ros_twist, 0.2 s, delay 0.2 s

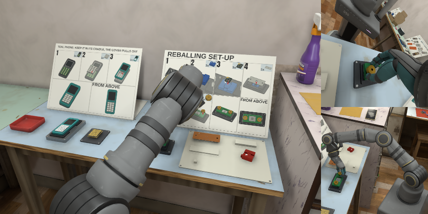R 471 109 44, 0 1 -100, -92 40 1, 27, tips 13 20 104, 20 59 106, 6 59 105. Base. Camera -111 -244 504, 75 47 -46, 53 -85 -1

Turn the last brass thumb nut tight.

twist: {linear: {x: 0.004, y: 0.001, z: 0.003}, angular: {x: 0.02, y: 0.00, z: -0.10}}
gripper: {position: 0.024}
thumb: {thumb_x: 0.001, thumb_y: 0.012, thumb_z: 0.000}
index: {index_x: 0.000, index_y: -0.021, index_z: -0.005}
middle: {middle_x: 0.000, middle_y: -0.013, middle_z: 0.000}
cmd_vel: {linear: {x: 0.000, y: 0.000}, angular: {z: 0.00}}
